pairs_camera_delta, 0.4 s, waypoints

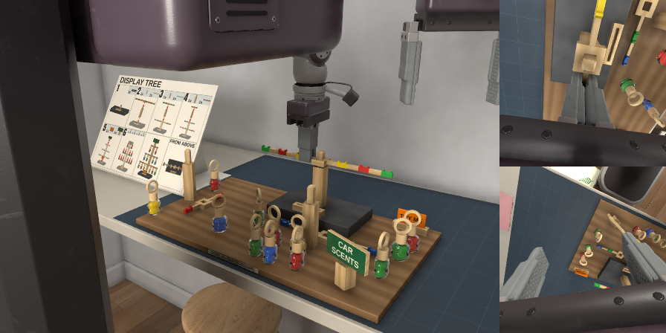R 246 -89 532, 1 95 32, -100 -1 7, 94. L 124 -25 941, 1 94 33, -62 27 -74, 5. Base. Camera 432, -1 -95 -32

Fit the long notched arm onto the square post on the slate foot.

R: position x=+0 y=+0 z=+0 | L: position x=+0 y=+6 z=+2 rotation rx=+0.1 ry=+0.1 rz=-0.2 grip=-5 | base forward=+0 left=+0 turn_left=+0.0
